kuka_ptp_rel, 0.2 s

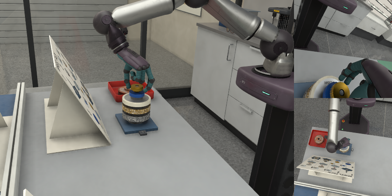R joints 31 62 40 53 -11 102 -139, 571 -88 143, 0 0 -100, -76 65 0, 48, tips 16 15 125, 24 78 125, 6 78 125, -10 40 66, -22 39 60. Torso joints 717. Base. Camera 935 792 504, -38 -84 -39, -92 40 5

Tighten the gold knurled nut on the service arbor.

PTP_REL {A1 0.09, A2 -0.01, A3 0.00, A4 -0.02, A5 0.23, A6 -0.09, A7 0.35}
GRIP(38.7)
SET_thumb({thumb_x -0.9, thumb_y 4.9, thumb_z 0.0})
SET_index({index_x 0.0, index_y -4.8, index_z 0.0})
SET_middle({middle_x 0.0, middle_y -4.8, middle_z 0.0})
